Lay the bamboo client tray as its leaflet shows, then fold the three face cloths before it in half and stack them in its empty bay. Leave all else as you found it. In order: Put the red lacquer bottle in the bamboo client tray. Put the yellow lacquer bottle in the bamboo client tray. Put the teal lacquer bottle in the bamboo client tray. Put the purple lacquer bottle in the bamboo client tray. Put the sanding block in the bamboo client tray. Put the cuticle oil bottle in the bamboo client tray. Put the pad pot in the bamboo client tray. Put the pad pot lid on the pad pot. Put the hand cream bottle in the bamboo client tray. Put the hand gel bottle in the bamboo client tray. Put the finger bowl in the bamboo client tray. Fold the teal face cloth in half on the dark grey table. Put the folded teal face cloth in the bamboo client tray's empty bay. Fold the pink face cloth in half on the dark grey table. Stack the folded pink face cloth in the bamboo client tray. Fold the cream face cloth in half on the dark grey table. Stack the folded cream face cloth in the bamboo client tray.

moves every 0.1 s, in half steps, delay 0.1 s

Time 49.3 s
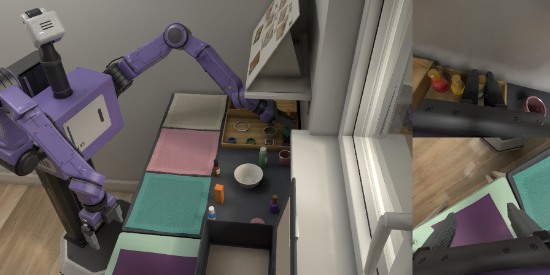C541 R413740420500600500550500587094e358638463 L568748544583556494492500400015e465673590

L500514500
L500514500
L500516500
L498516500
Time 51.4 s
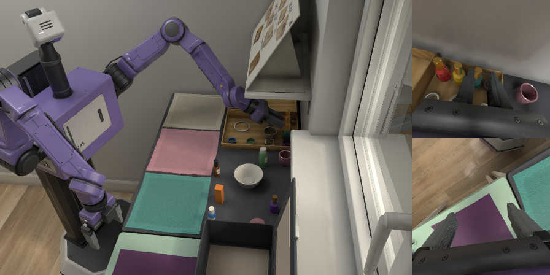C541 R413740420500600500550500587094e358638463 L558746543583555492491500400026e462670595

L407492429500512498500e486480503
L400492423500514498500e488482495
L400492419500514498500e489478485
L406494413500514498500e493480472
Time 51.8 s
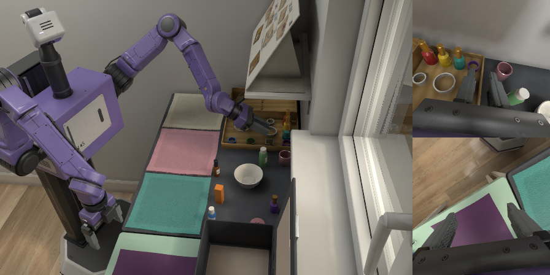C541 R413740420500600500550500587094e358638463 L541745530583554486483500401026e459667596

L419494404498514498500
L441498391498516498500
L464500382500514500500
L488502375500514500500e510510408
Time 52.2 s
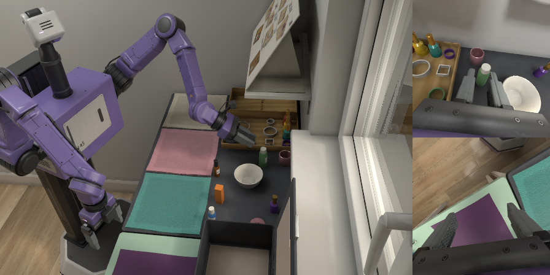C541 R413740420500600500550500587094e358638463 L528744513582553478474500403026e459663588

L504502374500512500500e511520406
L514504375500512500500e510528408
L518504375500512500500e506532408
L520502375498512500500e504538410
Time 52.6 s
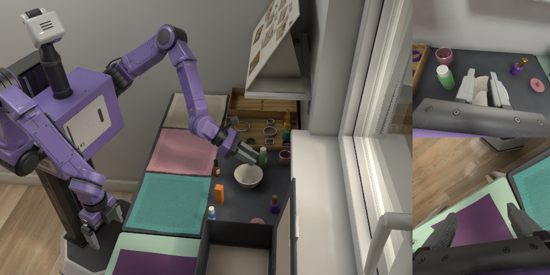C541 R413740420500600500550500587094e358638463 L529744490580553473467500405026e460666571

L520502377498512500500e500544414
L520502385498512500500e498546420
L519504397500510500500e498550428
L522508419
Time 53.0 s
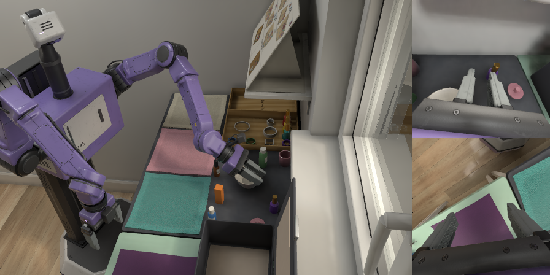C541 R413740420500600500550500587094e358638463 L532745468578553467461500408026e460673555

L529518441500504498500
L534526464
L537530478
L535528488
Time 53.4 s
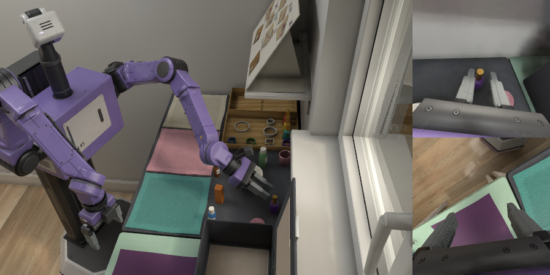C541 R413740420500600500550500587094e358638463 L536749457577553465459500409026e460683545

L528526491
L522522493
L520520493
hold
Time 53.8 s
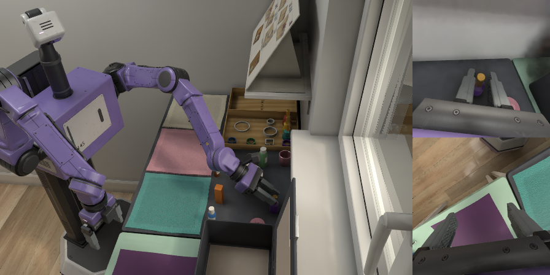C541 R413740420500600500550500587094e358638463 L542754456577553465459500409026e461690542

L506506498
L502500500
hold
hold
L500500500500500500497
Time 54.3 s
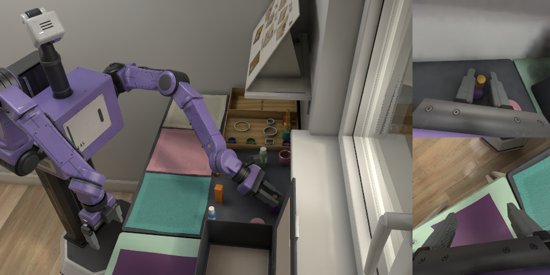C541 R413740420500600500550500587094e358638463 L543755455577553465459500409026e461693540

L500500502
L500500502500500500497
hold
L502500500500500500497
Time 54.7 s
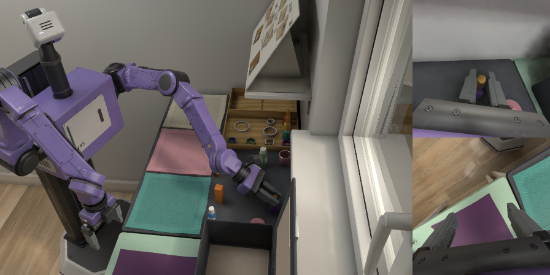C541 R413740420500600500550500587094e358638463 L543755455577553465459500409020e461692540

hold
L500500500500500500497
hold
L500498500500500500497
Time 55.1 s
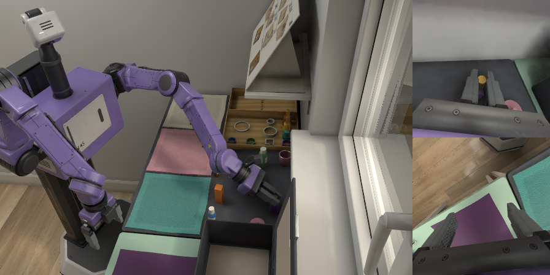C541 R413740420500600500550500587094e358638463 L543755455577553465459500409015e461693540

hold
hold
L498500500500500500497
hold
hold
